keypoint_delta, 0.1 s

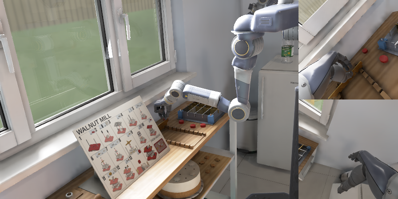R 580 284 1880, 0 100 0, -65 0 76, 96, tips 15 -12 123, 21 106 124, 4 106 125, -13 107 122, -28 104 102. L 18 620 1475, -9 99 12, 58 15 -80, 7, tips 15 -35 125, 24 -58 125, 6 -58 126, -10 -40 66, -21 -39 60. Base. Camera 706, -3 33 94, 99 10 0

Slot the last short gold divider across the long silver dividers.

R500500500500500500500500500 L475501478501500497488498497t500500500m500500500r500500500l500500499 B500500500
